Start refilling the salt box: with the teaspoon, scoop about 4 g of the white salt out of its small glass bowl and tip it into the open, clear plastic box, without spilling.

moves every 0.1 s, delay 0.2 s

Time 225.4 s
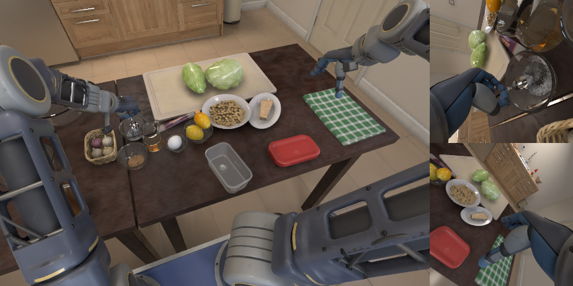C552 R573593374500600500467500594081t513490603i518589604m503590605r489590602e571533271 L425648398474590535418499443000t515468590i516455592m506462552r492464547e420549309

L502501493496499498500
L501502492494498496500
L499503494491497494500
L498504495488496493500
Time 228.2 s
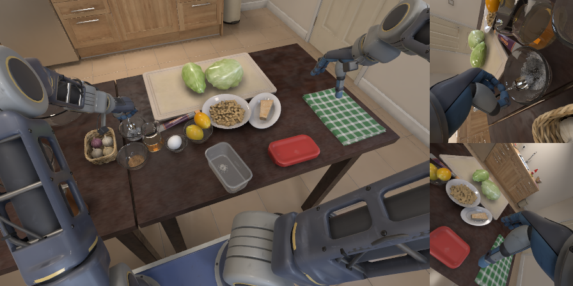C552 R573593374500600500467500594081t513490603i518589604m503590605r489590602e571533271 L422648397475591534418499443000t515468590i516455592m506462552r492464547e421549309

L503501494494499496500
L502502495491497495500
L502503495489496495500
L502503495489496494500
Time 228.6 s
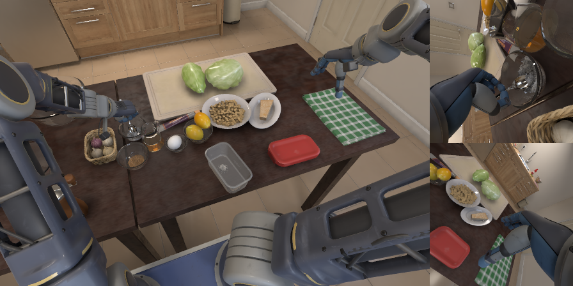C552 R573593374500600500467500594081t513490603i518589604m503590605r489590602e571533271 L424649395477592531419499442000t515468590i516455592m506462552r492464547e424548311

L501502496491497494500
L500500498492497495500
L499499499492497495500
L499499499491497493500
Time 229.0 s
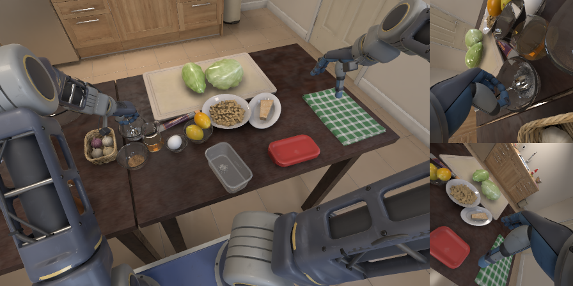C552 R573593374500600500467500594081t513490603i518589604m503590605r489590602e571533271 L424651393483597515422496438000t515468590i516455592m506462552r492464547e429550315

L499499499489496492500
L498499498487495491500
L499498498488496491500
L499497498489496491500
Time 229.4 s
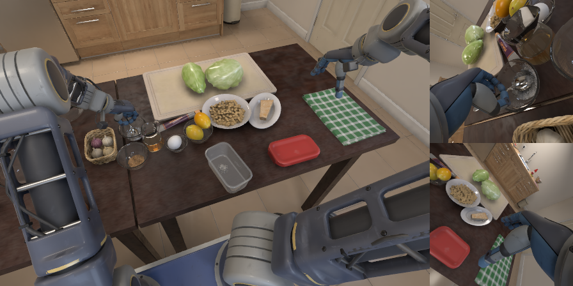C552 R573593374500600500467500594081t513490603i518589604m503590605r489590602e571533271 L424651392493600500425495434000t515468590i516455592m506462552r492464547e431554319

L500496499490496492500
L500494499492496493500
L498492500492497493500
L496489502491497492500
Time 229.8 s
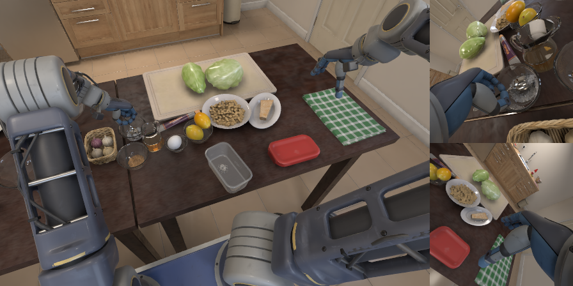C552 R573593374500600500467500594081t513490603i518589604m503590605r489590602e571533271 L424650391506598483428493431000t515468590i516455592m506462552r492464547e430559322

L496488505490496491500
L495486505490496491500
L495485504491496491500
L496485502492496492500
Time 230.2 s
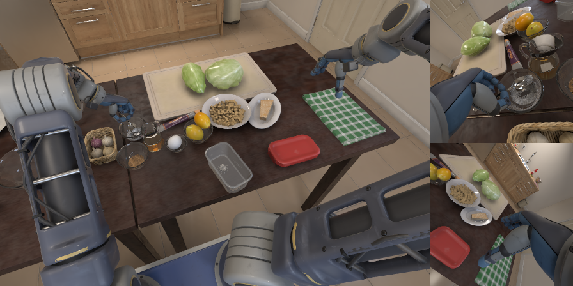C552 R573593374500600500467500594081t513490603i518589604m503590605r489590602e571533271 L423645392519594470431491428000t515468590i516455592m506462552r492464547e427565325

L497487501494497493500
L498490500496499495500
L499494500
hold
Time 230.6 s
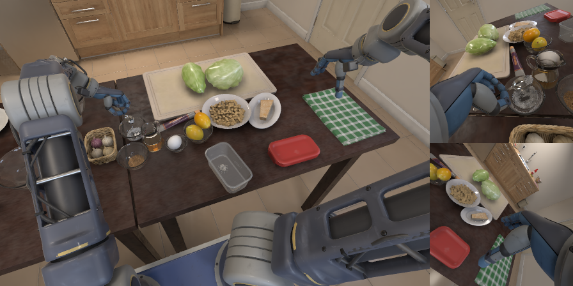C552 R573593374500600500467500594081t513490603i518589604m503590605r489590602e571533271 L422639393531587462433491426000t515468590i516455592m506462552r492464547e424570327

L500498499500499500500
hold
hold
hold
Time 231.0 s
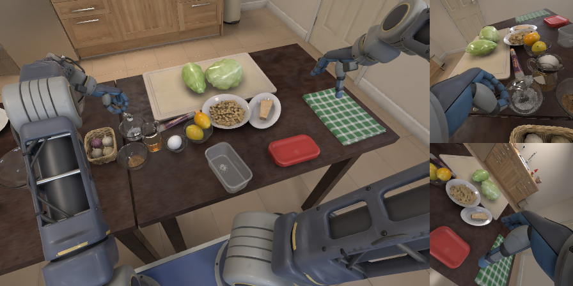C552 R573593374500600500467500594081t513490603i518589604m503590605r489590602e571533271 L422638393532586461434491426000t515468590i516455592m506462552r492464547e424570327

hold
hold
L501498499498501500500
L502496498496501499500
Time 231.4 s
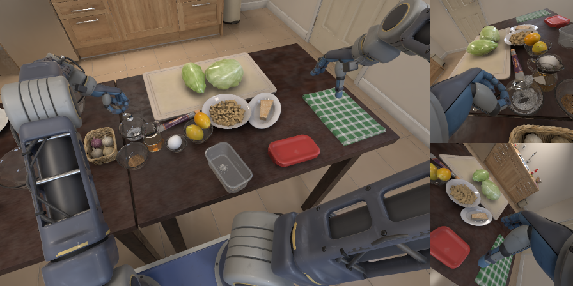C552 R573593374500600500467500594081t513490603i518589604m503590605r489590602e571533271 L422638393532586461434491426000t515468590i516455592m506462552r492464547e424570327

L504495497493500499500
L506493496491501499500
L513488493490503499500
L520483488489505499500
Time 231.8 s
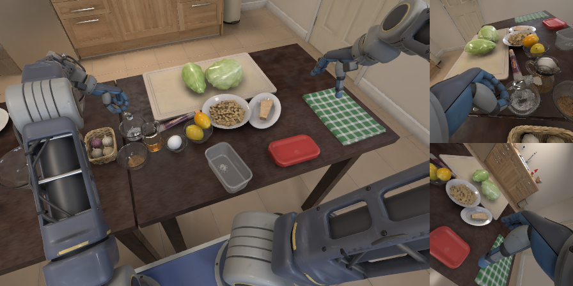C552 R573593374500600500467500594081t513490603i518589604m503590605r489590602e571533271 L423637392532583454433486427000t515468590i516455592m506462552r492464547e425573328

L528480484490507500500e514485497
L534481480493507501500e519474494
L537486478497505501500
L539493477
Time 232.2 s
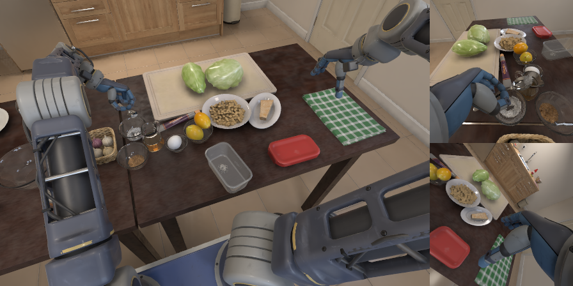C552 R573593374500600500467500594081t513490603i518589604m503590605r489590602e571533271 L433630387528575440427476436000t515468590i516455592m506462552r492464547e431567328

L540498477
L540499476
L540499476501500501500
L540499477
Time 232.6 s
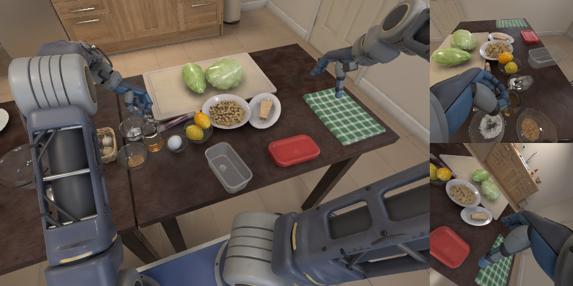C552 R573593374500600500467500594081t513490603i518589604m503590605r489590602e571533271 L449628377526574438426474438000t515468590i516455592m506462552r492464547e442553321

L540499477
L539500478501501501500
L541503480502503502500
L542506482503504502500
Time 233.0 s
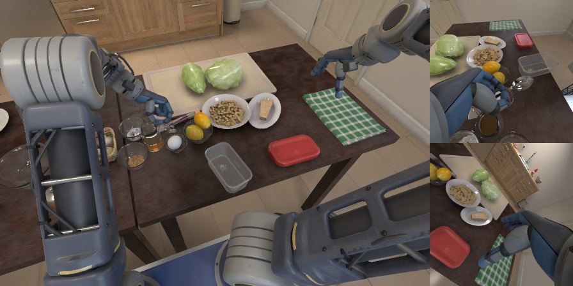C552 R573593374500600500467500594081t513490603i518589604m503590605r489590602e571533271 L467628367525575439426474438000t515468590i516455592m506462552r492464547e450543314

L543509484504505502500e515493492
L543511486505507503500
L543512487505508503500
L542512488505507503500
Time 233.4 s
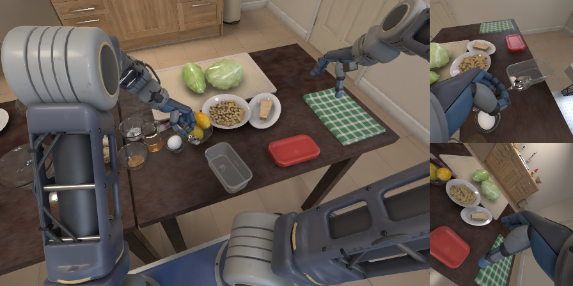C552 R573593374500600500467500594081t513490603i518589604m503590605r489590602e571534271 L484631360518579441423475442000t515468590i516455592m506462552r492464547e458540310

L540512488506507504500
L537510488508507505500
L527507490512505506500
L516504492515503507500i501504498
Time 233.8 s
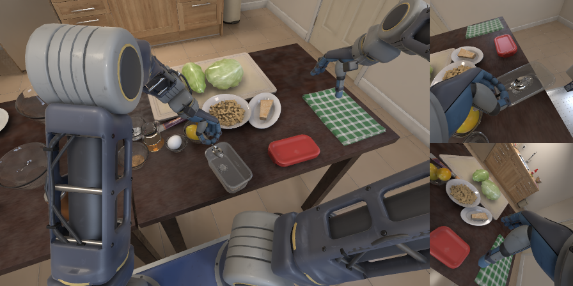C552 R573593374500600500467500594081t513490603i518589604m503590605r489590602e571533271 L502637355507584446418474449000t515468590i516455592m506462552r492464547e467539308

L508501494516502508500
L504500495516501509500
L502500495517501509500
L502500495517501508500
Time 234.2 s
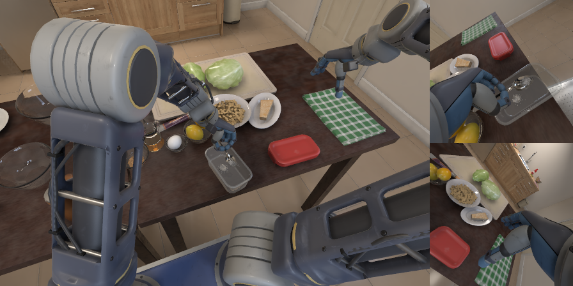C552 R573593374500600500467500594081t513490603i518589604m503590605r489590602e571533271 L508639353495594466418477447000t515468590i516455592m506462552r492464547e471534300

L502501494517502508500
L502501495517502508500
L502501496517502508500
L502500496516502507500
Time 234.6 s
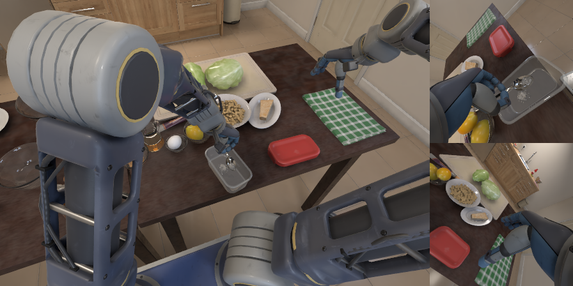C552 R573593374500600500467500594081t513490603i518589604m503590605r489590602e571533271 L508640352483598490420480444000t515468590i516455592m506462552r492464547e473529292

L502500496515502507500
L501499498515502507500
L501499499514502506500
L500498500514501506500e503499498
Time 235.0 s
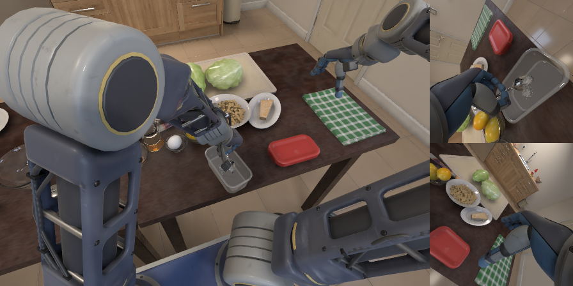C552 R573593374500600500467500594081t513490603i518589604m503590605r489590602e571533271 L509641352473595514420485442000t515468590i516455592m506462552r492464547e474528289

L500498500514501506500
L500498499514501505500
L499499500513501505500
L500499500512501505500
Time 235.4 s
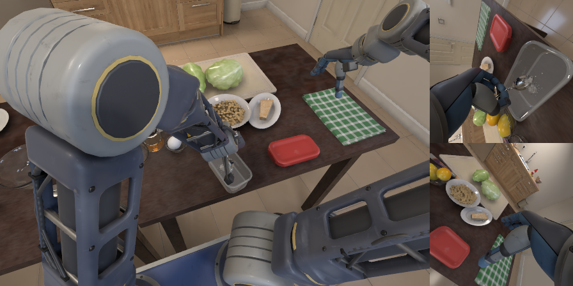C552 R573593374500600500467500594081t513490603i518589604m503590605r489590602e571533271 L509640353465587534420491441000t515468590i516455592m506462552r492464547e475528288

L500499500510501504500
L500499500507501503500e509502500
L499499499504500502500
hold
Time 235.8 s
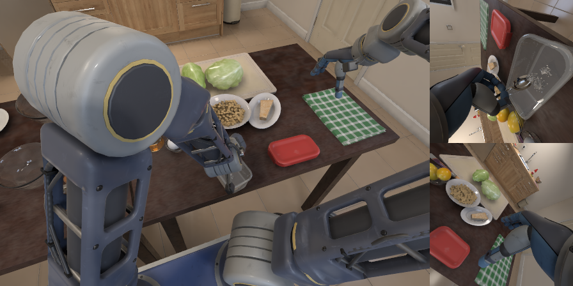C552 R573593374500600500467500594081t513490603i518589604m503590605r489590602e571533271 L509640354461578548419495441000t515468590i516455592m506462552r492464547e478529289

hold
hold
hold
hold
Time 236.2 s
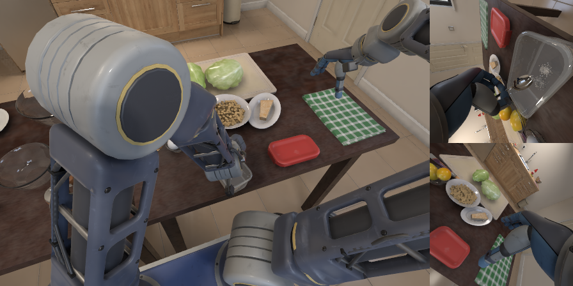C552 R573593374500600500467500594081t513490603i518589604m503590605r489590602e571533271 L508640354459577549419496441000t515468590i516455592m506462552r492464547e479529289

hold
L499499499
hold
hold
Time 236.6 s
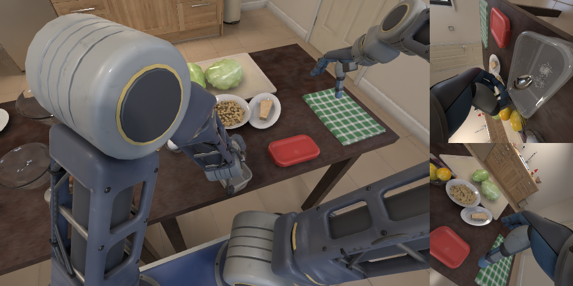C552 R573593374500600500467500594081t513490603i518589604m503590605r489590602e571533271 L508640354459577549419496441000t515468590i516455592m506462552r492464547e479529289

hold
hold
hold
hold
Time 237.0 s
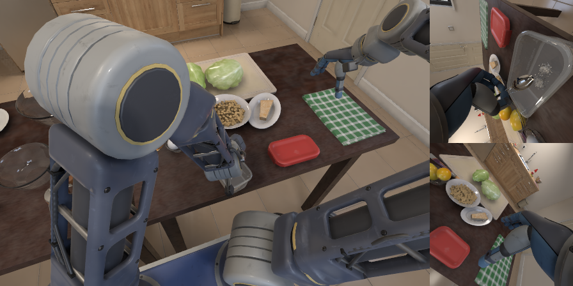C552 R573593374500600500467500594081t513490603i518589604m503590605r489590602e571533271 L508640354459577549419496441000t515468590i516455592m506462552r492464547e479529289

hold
hold
hold
L499494500497500498500
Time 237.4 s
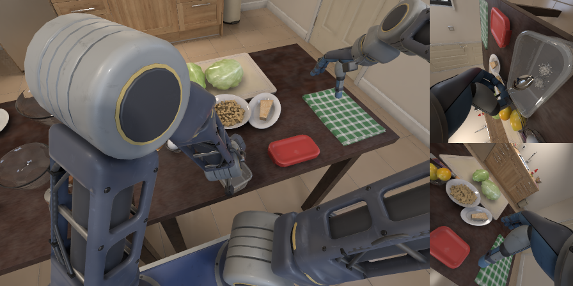C552 R573593374500600500467500594081t513490603i518589604m503590605r489590602e571533271 L508640354459577549419496441000t515468590i516455592m506462552r492464547e479529289

L498488501494500496500
L496482502490500493500
L493478503487500492500
L488476506486500491500
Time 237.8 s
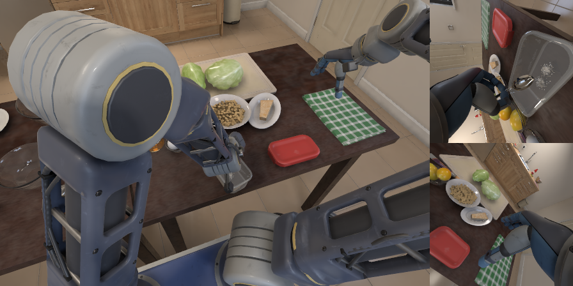C552 R573593374500600500467500594081t513490603i518589604m503590605r489590602e571533271 L508637354463581544419495441000t515468590i516455592m506462552r492464547e474526285

L483477508485500490500
L476480511484500490500
L471482514484500490500e476500504
L467483517485500490500e483502507
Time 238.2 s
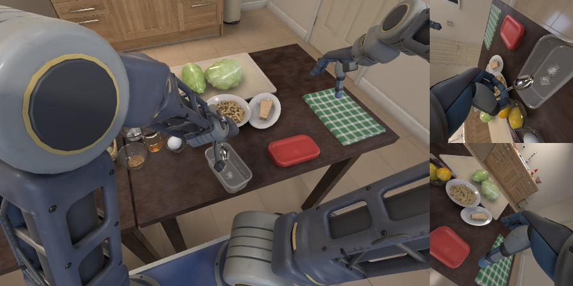C552 R573593374500600500467500594081t513490603i518589604m503590605r489590602e571533271 L502628357475593525419494442000t515468590i516455592m506462552r492464547e463524282

L464484518486501490500
L458486520488501492500
L455488521491500494500
L453492521498500498500
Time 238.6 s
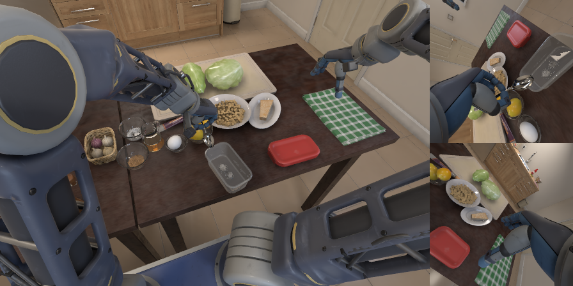C552 R573593374500600500467500594081t513490603i518589604m503590605r489590602e571533271 L488621364489599504417493444000t515468590i516455592m506462552r492464547e456525287

L453496520504500502500
L454498520508500504500
L454498520510500505500
L454499520510500506500
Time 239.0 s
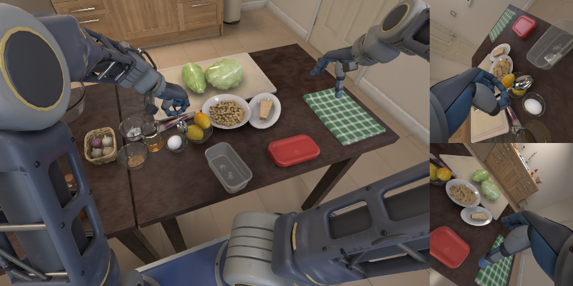C552 R573593374500600500467500594081t513490603i518589604m503590605r489590602e571533271 L468619373490599503417494445000t515468590i516455592m506462552r492464547e450527291

L454499520510500506500
L454502520511500505500e478508507
L455506519511500505500e475510509
L457514519510499505500e473513512
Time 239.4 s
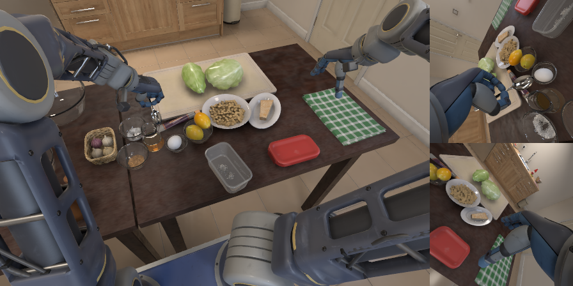C552 R573593374500600500467500594081t513490603i518589604m503590605r489590602e571533271 L448618383482597518417495444000t515468590i516455592m506462552r492464547e442530294

L460522518509499505500
L464525515508500505500
L470524513507500504500
L478519509506500503500
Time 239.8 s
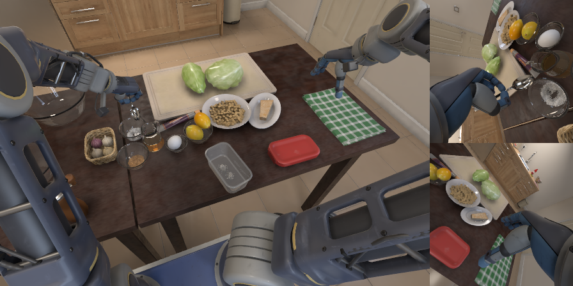C552 R573593374500600500467500594081t513490603i518589604m503590605r489590602e571533271 L430626392475592531418497443000t515468590i516455592m506462552r492464547e430537300

L486512506504500502500
L493505502
L498501500
hold
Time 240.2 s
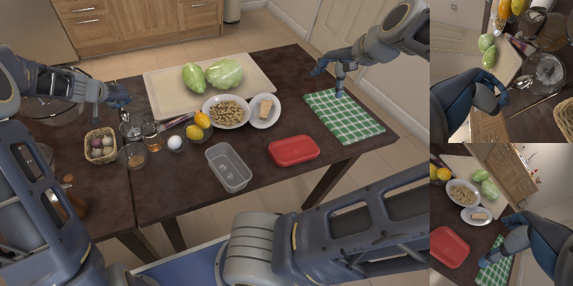C552 R573593374500600500467500594081t513490603i518589604m503590605r489590602e571533271 L421633396472588538418498443000t515468590i516455592m506462552r492464547e423541302

hold
L499505498504501501500
L498511497507502503500
L498517496507502504500
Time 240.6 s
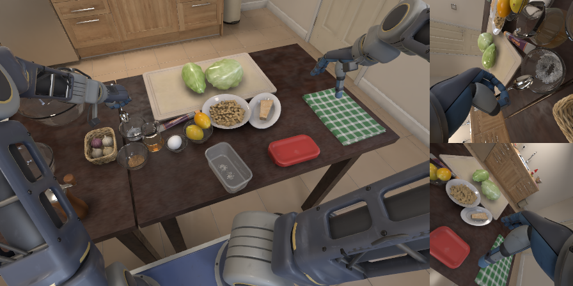C552 R573593374500600500467500594081t513490603i518589604m503590605r489590602e571533271 L421634396472587540418499443000t515468590i516455592m506462552r492464547e421542302

L501519497507502504500
L503518497506502503500
L503514498504502502500
L504510499503501501500
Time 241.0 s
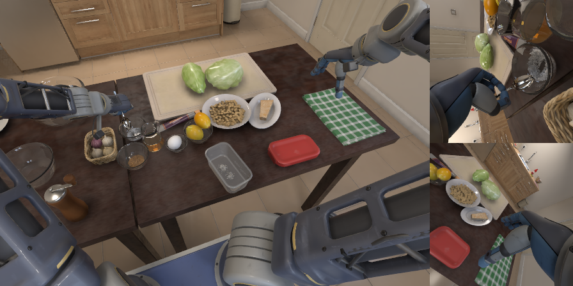C552 R573593374500600500467500594081t513490603i518589604m503590605r489590602e571533271 L421642395468581549416500445000t515468590i516455592m506462552r492464547e402553297

L504508499501500500500
L502506499497499498500
L501505500493499496500e553461526
L499502501492498496500e563460529
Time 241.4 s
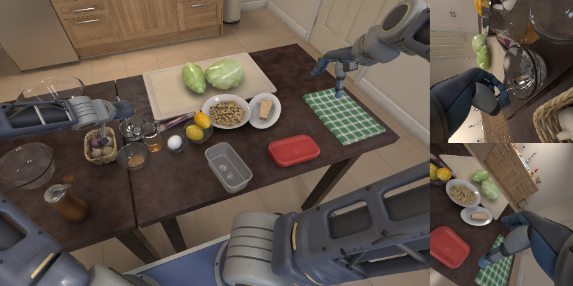C552 R573593374500600500467500594081t513490603i518589604m503590605r489590602e571533271 L422647395469582549416500446000t515468590i516455592m506462552r492464547e394561296

L498499499492497496500
L498501497492496496500
L499502496492497496500
L501502495492497496500
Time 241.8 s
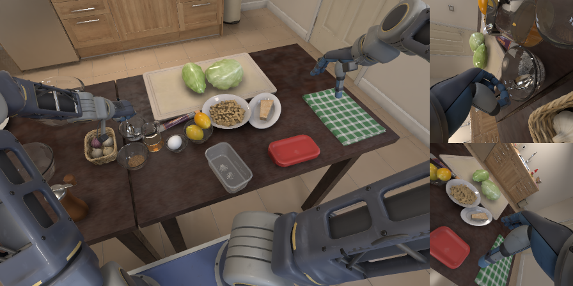C552 R573593374500600500467500594081t513490603i518589604m503590605r489590602e571533271 L421648395472589537418499442000t515468590i516455592m506462552r492464547e415549306

L503502494491497496500
L504502495491497495500
L504502495492497495500
L502502496492497495500
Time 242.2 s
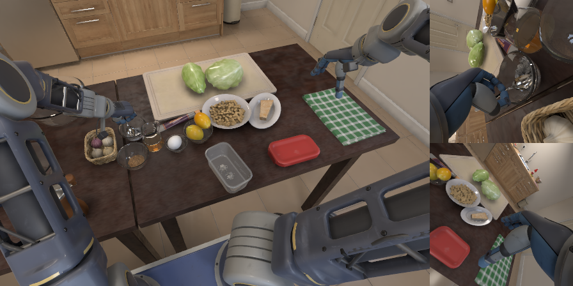C552 R573593374500600500467500594081t513490603i518589604m503590605r489590602e571533271 L422650393477594525421497439000t515468590i516455592m506462552r492464547e424548310

L501500498492497495500
L501500499492497495500
L499499499491497494500t501496498i501505497
L498499499490496493500
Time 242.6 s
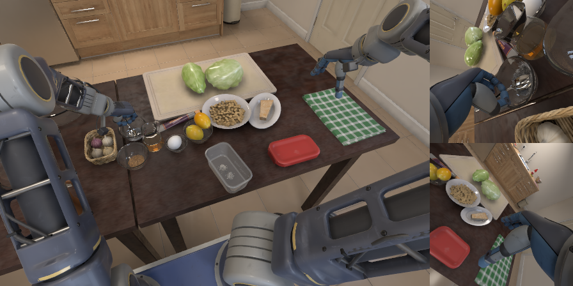C552 R573593374500600500467500594081t513490603i518589604m503590605r489590602e571533271 L423650391484598512423495436000t515468590i516455592m506462552r492464547e428549314

L498499499489496492500
L500497502494498496500
L502493508504501503500
L506492512511504508500
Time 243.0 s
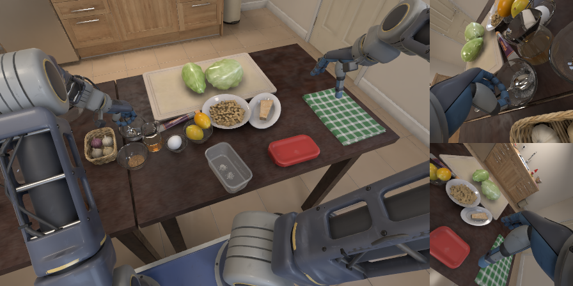C552 R573593374500600500467500594081t513490603i518589604m503590605r489590602e571533271 L423650391492600498426493433000t515468590i517455592m506462552r492464547e430553318

L508494514514505509500
L508496511515505509500
L505498506516505509500
L504500500515505509500e475497485
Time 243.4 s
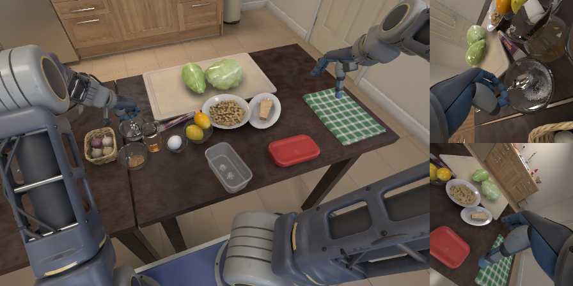C552 R573593374500600500467500594081t513490603i518589604m503590605r489590602e571533271 L425648398481597518422496437000t515468590i517455592m506462552r492464547e430550315

L504501496512505507500e468501483
L503501493507503504500e475502487
L501500492
L500500491499500499500
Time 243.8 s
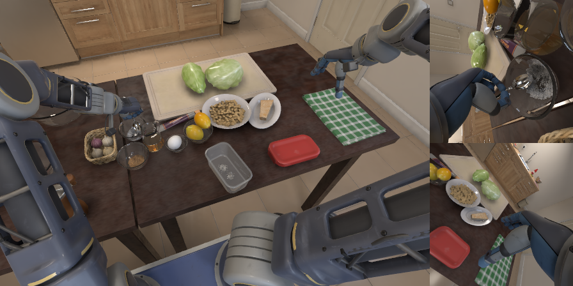C552 R573593374500600500467500594081t513490603i518589604m503590605r489590602e571533271 L427648397473590535419498442000t515468590i517455592m506462552r492464547e419549309

L499500490497499498500
L498501492494498496500
L497503494490497494500
L498503496489496494500
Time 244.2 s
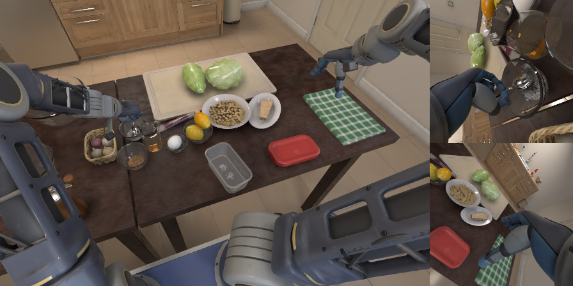C552 R573593374500600500467500594081t513490603i518589604m503590605r489590602e571533271 L426649394475592531420498441000t515468590i517455592m506462552r492464547e421548308

L498501497489496494500
L498500498490496494500
L499499499490496494500
L499499499489496493500
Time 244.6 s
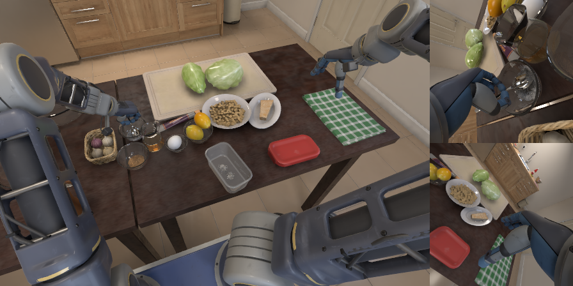C552 R573593374500600500467500594081t513490603i518589604m503590605r489590602e571533271 L426650392483598514423496437000t515468590i517455591m506462552r492464547e429549313

L498499500488496492500
L498499499491497493500
hold
L500499499499499499500
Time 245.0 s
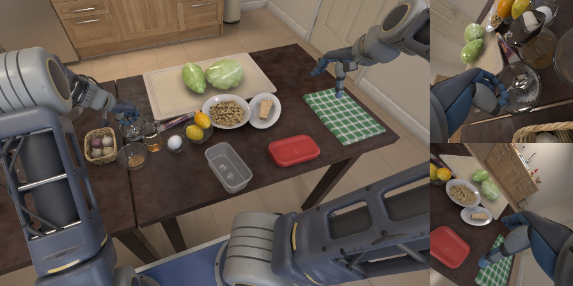C552 R573593374500600500467500594081t513490603i518589604m503590605r489590602e571533271 L425650392493600498426493433000t515468590i517455591m506462552r492464547e431553318

hold
hold
hold
L500498500501501501500
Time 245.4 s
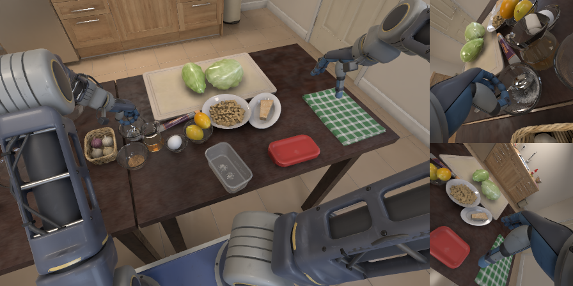C552 R573593374500600500467500594081t513490603i518589604m503590605r489590602e571533271 L425650392494600497426493433000t515468590i517455591m506462552r492464547e431553318

L497495503505502504500
L495493507509503506500
L494494507512504508500
L495495506514505509500
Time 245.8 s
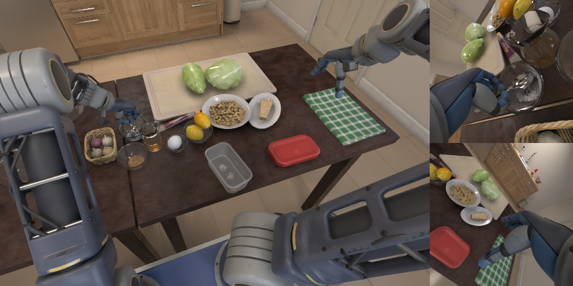C552 R573593374500600500467500594081t513490603i518589604m503590605r489590602e571533271 L424649394489599504425494434000t515468590i517455591m506462552r492464547e431552317

L497496504515505510500
L500499502515505509500e479495485
L503500499514505508500
L503501496511504506500
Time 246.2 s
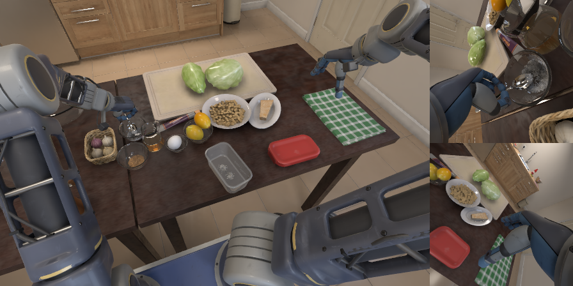C552 R573593374500600500467500594081t513490603i518589604m503590605r489590602e571533271 L423648397477594526421497439000t515468590i517455591m506462552r492464547e426549312

L503501494504502503500
L503501493499500499500
L503501493495498497500
L501502494492497496500
